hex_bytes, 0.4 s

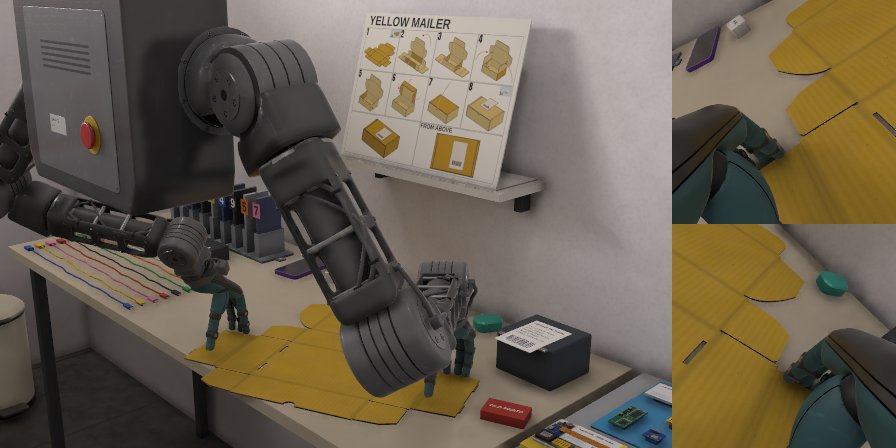R 167 659 1287, -11 99 -6, 43 10 90, 96, tips 15 -10 124, 21 103 125, 4 110 124, -12 105 122. L -214 659 1475, 1 99 -12, -44 -10 -89, 96, tips 15 11 123, 21 -103 125, 5 -111 124, -13 -105 122. Base. Camera 1440, 0 29 96, 100 1 0

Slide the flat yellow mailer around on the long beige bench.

8AA5428577D382F9BA0008008008007FE8157FB8087DA7FA8008008007CC8128027E87C69A10008008008007FD7E9807808842810800800800800800800
